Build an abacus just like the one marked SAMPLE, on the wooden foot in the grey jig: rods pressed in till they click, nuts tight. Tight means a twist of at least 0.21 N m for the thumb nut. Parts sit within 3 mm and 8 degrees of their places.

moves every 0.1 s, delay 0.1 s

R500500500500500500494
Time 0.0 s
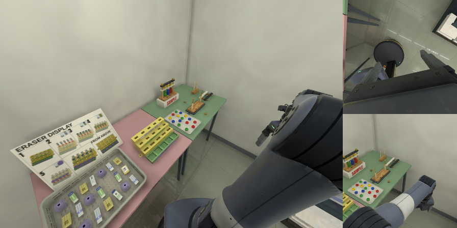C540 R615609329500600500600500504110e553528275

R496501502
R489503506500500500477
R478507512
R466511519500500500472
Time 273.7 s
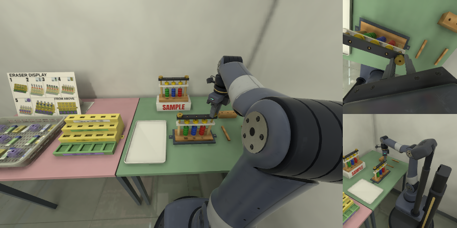C540 R553594358500600501584500555026e540530274

R500500500500554501500
R500500500500555501500
R500500500500556501500
R500500500500556501500
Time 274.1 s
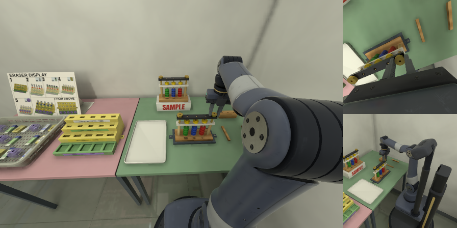C540 R553594358500600501597500477026e540530274

R500500500500555501500
R500500500500554501500
R500500500500554501500
R500500500500555501500
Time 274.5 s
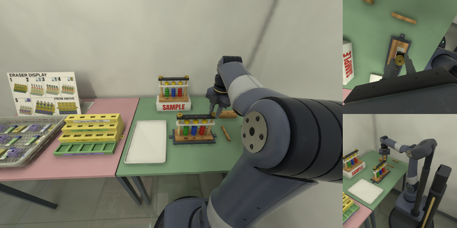C540 R553594358500600500549500413026e540530274

R500500499500555501500
R500500499500555501500
R500500500500555500500
R501500500500556500500
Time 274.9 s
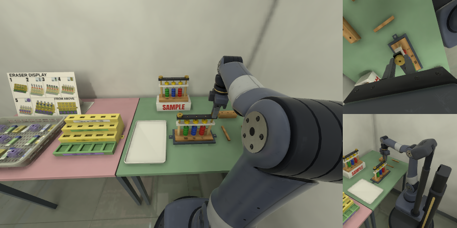C540 R553594358500600500469500405026e540530274

R501500500500552500500
R501500500500534500500
R500500500
hold
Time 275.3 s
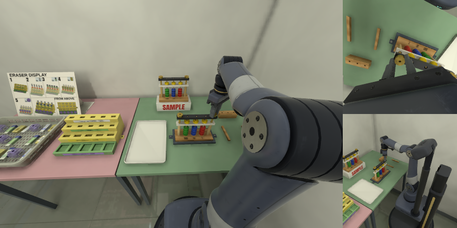C540 R553594358500600500421500438027e540530274

hold
R500500500500520500500
R500500500500536500500
R501500500500527500500
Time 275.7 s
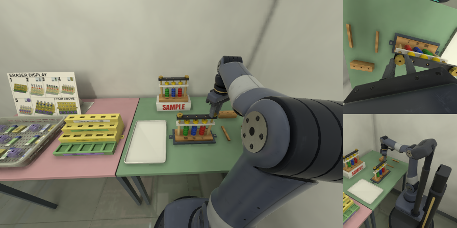C540 R553594358500600500411500455027e540530274

R501500499500511500500
hold
hold
R501500500500501500513
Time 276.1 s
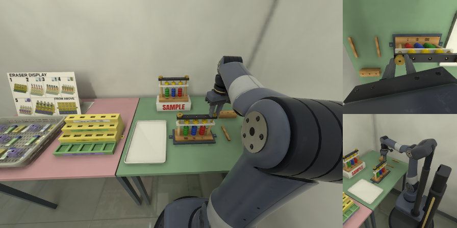C540 R553594358500600500405500469027e540530274

hold
hold
hold
hold
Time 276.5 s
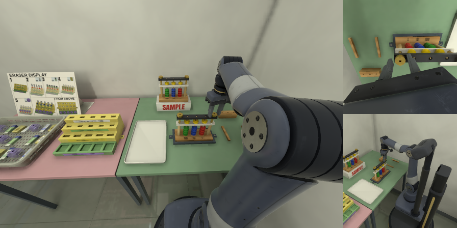C540 R554594358500600500405500470040e540530274

hold
R500493499
R500486498
R500477491
R501470482
R501470472
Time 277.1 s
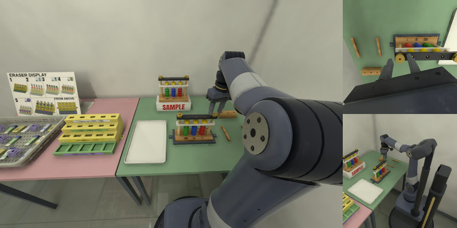C541 R553589355500600500405500469040e539530271

R501475468
R501483474
R501489484
R501495493
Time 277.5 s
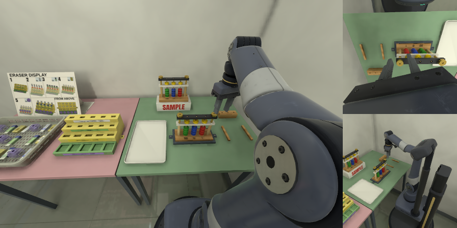C540 R554578345500600501405500470040e538529262

hold
hold
R500500500
hold
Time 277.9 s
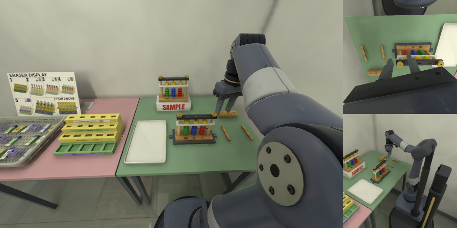C540 R554577343500600500405500470040e537529260

hold
hold
hold
hold
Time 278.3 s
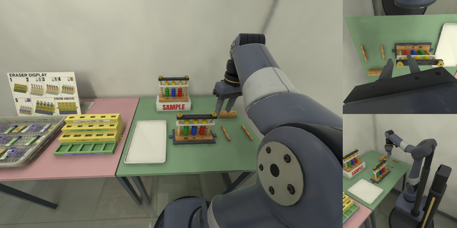C540 R554576343500600500405500470040e538529260

hold
